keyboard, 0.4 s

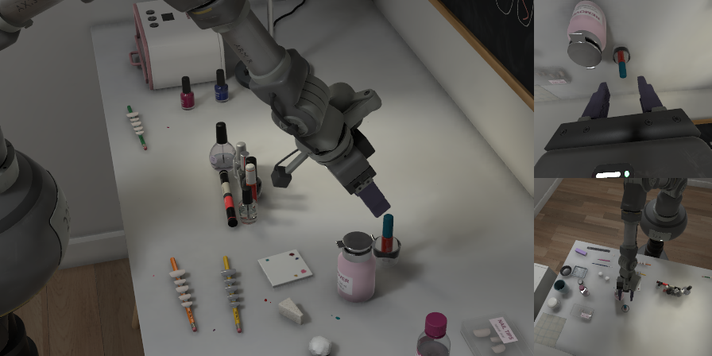R 128 816 1101, 47 86 20, -40 0 92, 51. Camera 1709, -2 58 82, 100 4 0

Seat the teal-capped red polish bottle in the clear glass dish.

> a5 r12 s2
